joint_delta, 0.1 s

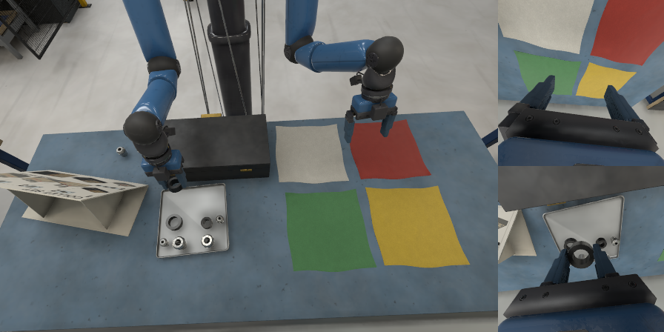R joints -3 9 104 0 -103 2, 520 -197 168, 18 0 -98, 0 100 0, 45. L joints 26 1 124 2 -104 -25, 445 383 228, 32 11 -94, -2 99 11, 94. Torso joints 837. Base. Camera 806 29 788, -46 0 -89, 8 100 -4

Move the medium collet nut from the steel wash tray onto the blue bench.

R558462564511488447490
